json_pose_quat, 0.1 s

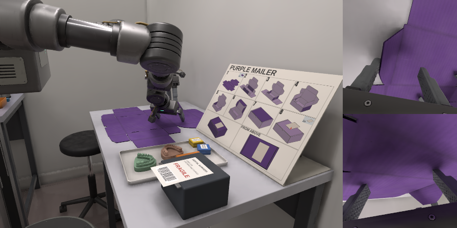R 604 -14 18, 50 50 -71, -70 71 0, 110. L 679 133 60, 0 -22 -98, 0 -98 22, 66. Base. Camera 221 -893 330, 39 87 -29, 92 -40 0
{"right": {"position": [0.604, -0.014, 0.018], "rotation": [0.353, -0.352, 0.854, 0.146], "gripper": 0.110}, "left": {"position": [0.679, 0.133, 0.060], "rotation": [0.111, 0.994, 0.000, 0.001], "gripper": 0.066}, "base": [0.000, 0.000, 0.000]}

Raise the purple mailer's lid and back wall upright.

{"right": {"position": [0.604, -0.012, 0.005], "rotation": [0.343, -0.357, 0.857, 0.145]}, "left": {"position": [0.681, 0.111, 0.072], "rotation": [0.158, 0.987, 0.000, -0.001]}, "base": [0.000, 0.000, -0.001]}
